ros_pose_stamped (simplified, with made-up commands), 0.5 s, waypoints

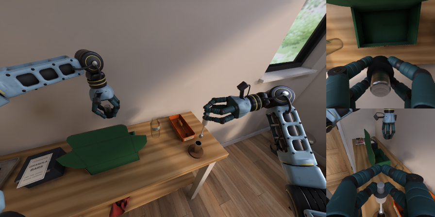R 488 -92 273, -16 94 -30, 99 17 0, 0, tips 18 -5 131, 19 8 130, -19 13 131, -19 -13 132. L 468 327 222, 0 0 -100, -44 90 0, 23, tips 18 19 130, 19 -20 130, -19 -16 130, -19 15 130. Base. Camera 139 17 536, 78 15 -61, 19 -98 0
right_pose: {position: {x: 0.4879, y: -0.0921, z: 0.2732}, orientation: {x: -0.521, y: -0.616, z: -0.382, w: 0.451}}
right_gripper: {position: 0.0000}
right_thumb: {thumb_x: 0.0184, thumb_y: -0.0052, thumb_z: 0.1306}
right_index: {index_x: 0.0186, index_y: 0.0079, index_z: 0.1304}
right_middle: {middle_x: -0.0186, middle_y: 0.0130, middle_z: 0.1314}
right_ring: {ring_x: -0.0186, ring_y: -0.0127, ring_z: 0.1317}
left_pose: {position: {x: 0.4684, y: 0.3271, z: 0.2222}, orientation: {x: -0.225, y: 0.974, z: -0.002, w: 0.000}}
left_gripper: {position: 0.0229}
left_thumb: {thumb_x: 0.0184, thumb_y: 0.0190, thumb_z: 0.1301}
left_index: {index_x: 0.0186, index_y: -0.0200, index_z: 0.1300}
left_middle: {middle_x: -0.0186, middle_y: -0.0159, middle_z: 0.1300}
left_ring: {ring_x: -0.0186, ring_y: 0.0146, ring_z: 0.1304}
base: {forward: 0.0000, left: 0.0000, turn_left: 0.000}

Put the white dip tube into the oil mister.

right_pose: {position: {x: 0.4908, y: -0.0858, z: 0.3205}, orientation: {x: -0.552, y: -0.585, z: -0.407, w: 0.433}}
right_thumb: {thumb_x: 0.0184, thumb_y: -0.0029, thumb_z: 0.1298}
right_index: {index_x: 0.0186, index_y: 0.0041, index_z: 0.1296}
right_middle: {middle_x: -0.0186, middle_y: 0.0067, middle_z: 0.1293}
right_ring: {ring_x: -0.0186, ring_y: -0.0054, ring_z: 0.1296}
left_pose: {position: {x: 0.4683, y: 0.3268, z: 0.2224}, orientation: {x: -0.225, y: 0.974, z: -0.002, w: 0.000}}
left_gripper: {position: 0.0080}
left_thumb: {thumb_x: 0.0167, thumb_y: 0.0000, thumb_z: 0.1221}
left_index: {index_x: 0.0226, index_y: 0.0119, index_z: 0.1120}
left_middle: {middle_x: -0.0146, middle_y: 0.0132, middle_z: 0.1140}
left_ring: {ring_x: -0.0156, ring_y: -0.0164, ring_z: 0.1114}
base: {forward: 0.0001, left: 0.0000, turn_left: 0.000}
